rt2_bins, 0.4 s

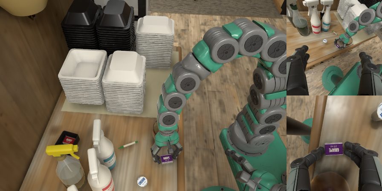R 446 -143 21, -1 26 -97, 100 5 0, 51, tips 0 -35 145, 12 34 146, -12 33 147. L 381 73 338, 43 -58 -69, -64 -73 22, 126, tips 0 75 145, 12 -74 147, -12 -74 147. Camera 591 265 911, -8 -64 -76, -99 12 0

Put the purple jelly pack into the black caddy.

0 128 128 128 128 128 128 193 128 130 127 128 126 127 128 126 127 128 128 128 128 128 128 0 128 128 128 128 128 128 128 128 128
